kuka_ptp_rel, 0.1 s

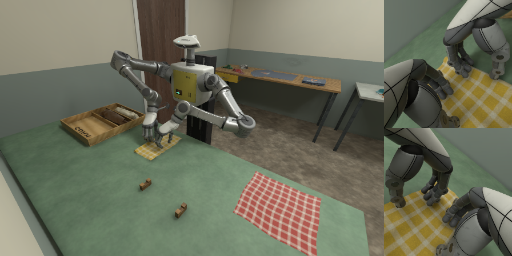R joints 106 28 -99 100 -118 51 -87, 554 116 848, -2 11 -99, 94 34 1, 41, tips 14 22 134, 25 79 135, 7 79 135, -12 79 131. L joints 35 60 -38 136 48 -76 53, 553 201 849, -4 -10 -99, -94 34 0, 40, tips 14 -23 134, 25 -79 135, 6 -79 135, -11 -79 131. Torso joints 604. Base. Camera 1122 794 1410, -71 -50 -50, -59 80 3

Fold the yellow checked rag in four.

R: PTP_REL {A1 -0.17, A2 -0.20, A3 -0.04, A4 -0.21, A5 -0.17, A6 -0.04, A7 0.05}
R: GRIP(40.7)
L: PTP_REL {A1 -0.15, A2 -0.17, A3 -0.17, A4 -0.11, A5 -0.32, A6 0.10, A7 -0.04}
L: GRIP(40.3)
